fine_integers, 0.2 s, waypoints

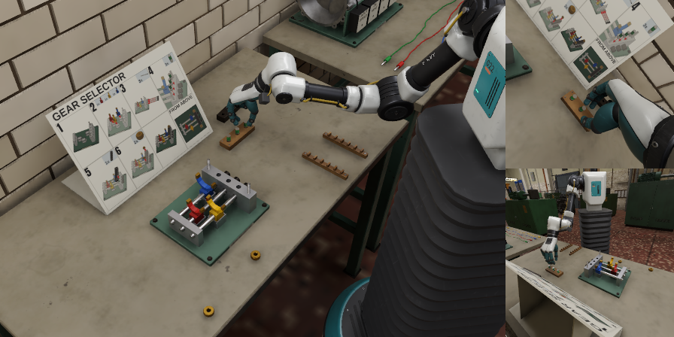R 528 -381 926, 0 0 -100, 91 -41 0, 23, tips 15 28 125, 24 65 126, 6 66 125, -10 40 66, -21 39 59. Base. Camera 650 798 1954, -9 -69 -72, -99 12 1
52825,-38145,92616,-26335,-17111,80,2251,1484,2804,12472,2360,6548,12557,617,6562,12541,-955,3984,6591,-2125,3869,5928,0,0,0

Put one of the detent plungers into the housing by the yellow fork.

51713,-41369,92225,-25313,-18569,75,2228,1491,2801,12473,2413,6558,12590,615,6579,12548,-956,3984,6603,-2109,3881,5872,12,-26,1
